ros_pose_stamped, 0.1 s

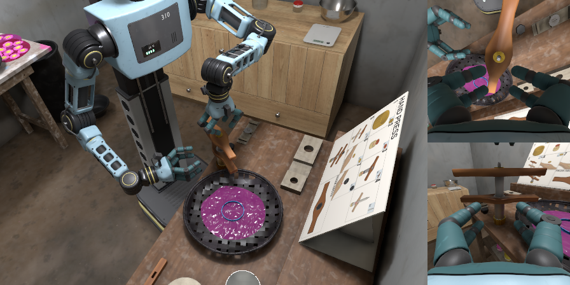R 381 -122 886, 33 94 0, 94 -33 0, 56, tips 19 -36 131, 19 36 131, -19 36 131, -19 -36 131. L 435 -30 1000, -1 0 -100, 14 99 0, 33, tips 19 25 109, 19 -25 109, -19 -24 109, -19 25 109. Base. Camera 1025 -522 1745, -55 42 -72, 67 74 -8
right_pose: {position: {x: 0.3813, y: -0.1223, z: 0.8864}, orientation: {x: -0.577, y: -0.408, z: -0.577, w: 0.409}}
right_gripper: {position: 0.0562}
right_thumb: {thumb_x: 0.0186, thumb_y: -0.0362, thumb_z: 0.1312}
right_index: {index_x: 0.0186, index_y: 0.0362, index_z: 0.1310}
right_middle: {middle_x: -0.0186, middle_y: 0.0362, middle_z: 0.1312}
right_ring: {ring_x: -0.0186, ring_y: -0.0361, ring_z: 0.1310}
left_pose: {position: {x: 0.4351, y: -0.0296, z: 1.0001}, orientation: {x: -0.071, y: -0.997, z: 0.001, w: 0.003}}
left_gripper: {position: 0.0333}
left_thumb: {thumb_x: 0.0186, thumb_y: 0.0246, thumb_z: 0.1093}
left_index: {index_x: 0.0186, index_y: -0.0249, index_z: 0.1094}
left_middle: {middle_x: -0.0186, middle_y: -0.0243, middle_z: 0.1093}
left_ring: {ring_x: -0.0186, ring_y: 0.0247, ring_z: 0.1094}
base: {forward: 0.0000, left: 0.0000, turn_left: 0.000}

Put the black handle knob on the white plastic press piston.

right_pose: {position: {x: 0.3813, y: -0.1224, z: 0.8863}, orientation: {x: -0.578, y: -0.408, z: -0.576, w: 0.409}}
right_gripper: {position: 0.0563}
right_thumb: {thumb_x: 0.0186, thumb_y: -0.0364, thumb_z: 0.1312}
right_index: {index_x: 0.0186, index_y: 0.0365, index_z: 0.1311}
right_middle: {middle_x: -0.0186, middle_y: 0.0365, middle_z: 0.1312}
right_ring: {ring_x: -0.0186, ring_y: -0.0364, ring_z: 0.1310}
left_pose: {position: {x: 0.4351, y: -0.0292, z: 1.0019}, orientation: {x: -0.071, y: -0.998, z: 0.001, w: 0.003}}
left_gripper: {position: 0.0335}
left_thumb: {thumb_x: 0.0186, thumb_y: 0.0255, thumb_z: 0.1097}
left_index: {index_x: 0.0186, index_y: -0.0250, index_z: 0.1093}
left_middle: {middle_x: -0.0186, middle_y: -0.0236, middle_z: 0.1092}
left_ring: {ring_x: -0.0186, ring_y: 0.0240, ring_z: 0.1093}
base: {forward: 0.0001, left: 0.0000, turn_left: 0.000}
